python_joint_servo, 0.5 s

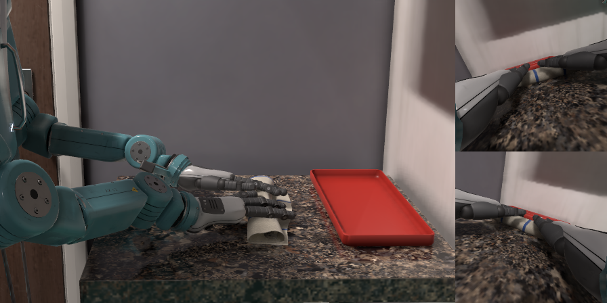R joints 33 0 -69 67 -30 -33 100, 487 137 39, 26 53 -80, 94 5 34, 30, tips 55 104 74, 26 143 97, 6 155 101. L joints 0 22 -13 94 37 -21 13, 487 195 42, 36 -48 -80, -93 -11 -36, 31, tips 56 -104 75, 27 -143 97, 7 -157 98. Torso joints 386. Base. Camera 435 -1015 518, 3 96 -27, 100 -3 1
right.servo_j([0.577, 0.000, -1.204, 1.172, -0.525, -0.574, 1.750])
right.gripper.move(0.030)
right.move_thumb(0.055, 0.104, 0.074)
right.move_index(0.026, 0.143, 0.097)
right.move_middle(0.006, 0.155, 0.101)
left.servo_j([-0.002, 0.379, -0.227, 1.649, 0.647, -0.374, 0.234])
left.gripper.move(0.031)
left.move_thumb(0.056, -0.104, 0.075)
left.move_index(0.027, -0.143, 0.097)
left.move_middle(0.007, -0.157, 0.098)
torso.move(0.386)
base.move(0.000, 0.000, 0.000)

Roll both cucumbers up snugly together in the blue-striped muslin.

right.servo_j([0.627, 0.043, -1.228, 1.296, -0.334, -0.678, 1.641])
right.gripper.move(0.028)
right.move_middle(0.003, 0.151, 0.104)
left.servo_j([-0.003, 0.368, -0.177, 1.755, 0.594, -0.552, 0.312])
left.gripper.move(0.026)
left.move_index(0.026, -0.143, 0.097)
left.move_middle(-0.002, -0.147, 0.109)
